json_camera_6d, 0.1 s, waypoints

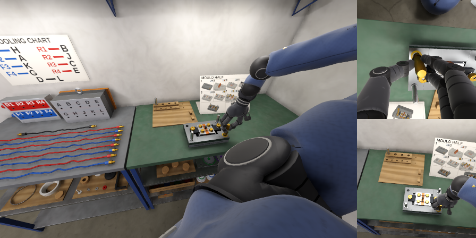R 298 53 715, -12 74 66, -98 3 -21, 6, tips 0 -14 176, 15 18 178, -15 10 177. Base. Head -44 40. Camera 609, 0 -76 -65
{"arm": {"position": [0.298, 0.053, 0.715], "rotation": [0.171, 0.669, -0.723, -0.978, 0.028, -0.206], "gripper": 0.006, "thumb": [0.000, -0.014, 0.176], "index": [0.015, 0.018, 0.178], "middle": [-0.015, 0.010, 0.177]}, "base": [0.000, 0.000, 0.000], "head": [-0.761, 0.699]}

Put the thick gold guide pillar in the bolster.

{"arm": {"position": [0.298, 0.059, 0.720], "rotation": [0.172, 0.672, -0.720, -0.979, 0.032, -0.204], "gripper": 0.000, "thumb": [0.000, 0.003, 0.168], "index": [0.015, -0.004, 0.168], "middle": [-0.015, 0.006, 0.175]}, "base": [0.000, 0.000, 0.000], "head": [-0.747, 0.701]}
